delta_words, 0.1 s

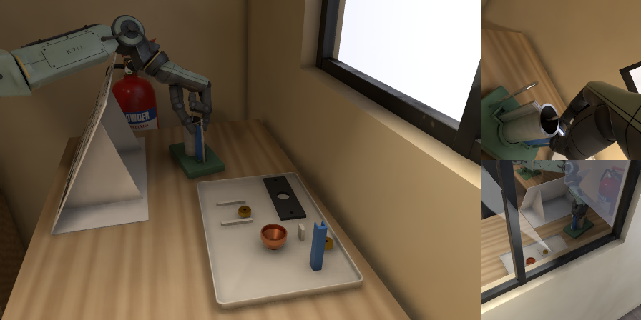R -108 368 834, 18 93 -32, 91 -3 41, 1, tips 20 43 148, 22 72 150, 8 54 76, -13 51 67. Camera 1289, 0 49 87, 100 0 0

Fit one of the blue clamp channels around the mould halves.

R down 4 tipaway 0 close 1t501511496i501489497m500499501r500499501
